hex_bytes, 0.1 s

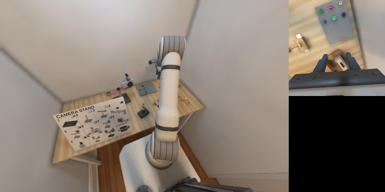R 129 581 738, -4 100 6, -11 -6 99, 53. Base. Camera 774, 0 77 64, 100 0 0

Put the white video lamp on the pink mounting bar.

6E98198898287FD6E2857800800800
